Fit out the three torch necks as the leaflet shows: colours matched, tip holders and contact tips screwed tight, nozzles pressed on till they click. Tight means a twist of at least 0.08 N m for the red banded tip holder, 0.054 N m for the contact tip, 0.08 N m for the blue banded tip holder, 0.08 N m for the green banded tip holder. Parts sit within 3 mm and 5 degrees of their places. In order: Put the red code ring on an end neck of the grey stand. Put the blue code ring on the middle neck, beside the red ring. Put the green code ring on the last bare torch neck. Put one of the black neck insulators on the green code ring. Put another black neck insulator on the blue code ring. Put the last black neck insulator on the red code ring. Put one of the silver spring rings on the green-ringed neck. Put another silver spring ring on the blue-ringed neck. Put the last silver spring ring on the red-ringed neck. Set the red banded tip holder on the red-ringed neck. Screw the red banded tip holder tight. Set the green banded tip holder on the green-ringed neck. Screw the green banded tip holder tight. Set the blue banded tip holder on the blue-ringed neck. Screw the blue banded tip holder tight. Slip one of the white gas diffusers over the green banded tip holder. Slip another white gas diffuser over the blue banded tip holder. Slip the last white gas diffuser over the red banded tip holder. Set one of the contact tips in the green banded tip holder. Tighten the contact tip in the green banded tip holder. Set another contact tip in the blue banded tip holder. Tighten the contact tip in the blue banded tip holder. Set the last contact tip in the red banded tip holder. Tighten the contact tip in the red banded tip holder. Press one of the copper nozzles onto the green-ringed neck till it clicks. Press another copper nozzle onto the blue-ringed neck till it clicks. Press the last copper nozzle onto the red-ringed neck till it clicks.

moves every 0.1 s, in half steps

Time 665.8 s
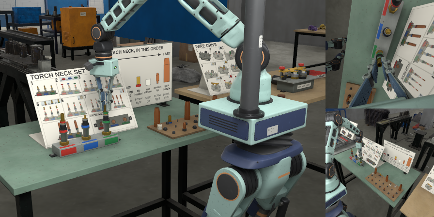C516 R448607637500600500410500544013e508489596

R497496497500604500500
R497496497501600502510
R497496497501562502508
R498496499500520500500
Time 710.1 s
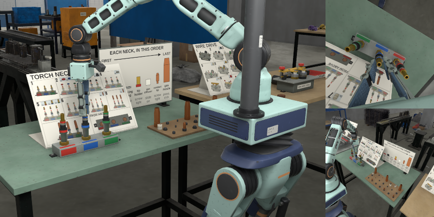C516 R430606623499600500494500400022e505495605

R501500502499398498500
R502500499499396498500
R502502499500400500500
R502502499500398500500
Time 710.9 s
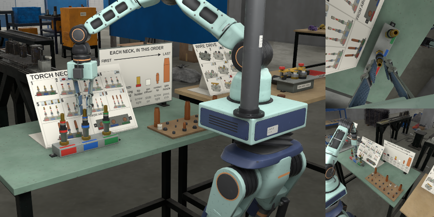C516 R430606623500600500600500492022e508498616

R500502500500396500500
R500500500500400500500
R500500500500398500500
R500500500500398500500
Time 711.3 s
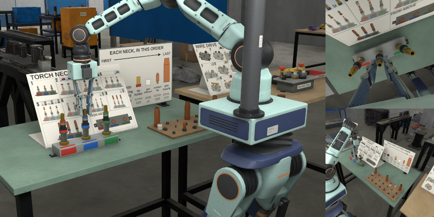C516 R430606623499600500577500563022e510500622

R500502500500398500500
R500500500500404500500
R501500502499440498500
hold
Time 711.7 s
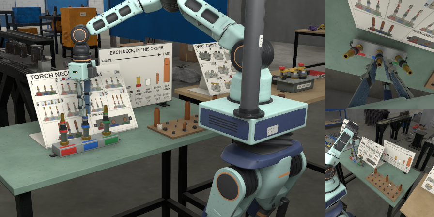C516 R430606623500600500532500595022e510503626

R500500500500498500500
R500500500500500500478
R500500500
hold
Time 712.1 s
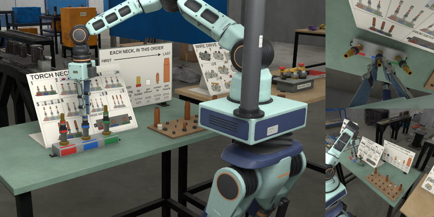C516 R430606623500600500532500595014e510503626

hold
hold
hold
hold
hold
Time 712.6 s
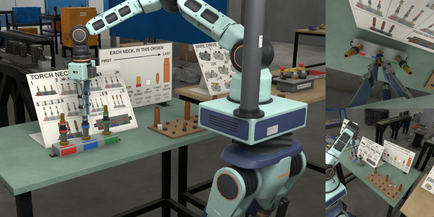C516 R430606623500600500532500595013e510503626

R501500502501542502500
R501500502501586502500
R500500500500604500500
R500500500500604500500
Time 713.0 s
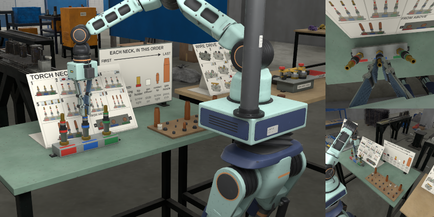C516 R430606623499600500574501568013e510501623

R500500500500604500500
R500500500500602500500
R500500500500602500500
R500500500500602500500
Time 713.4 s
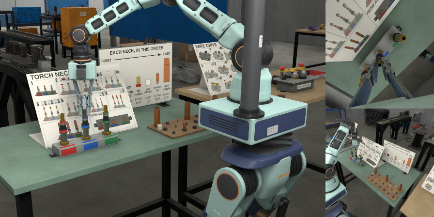C516 R430607623499600500600501497013e509498618

R500498500502604499500
R500498500502600499500
R500498500500600500500
R499498498500602500500
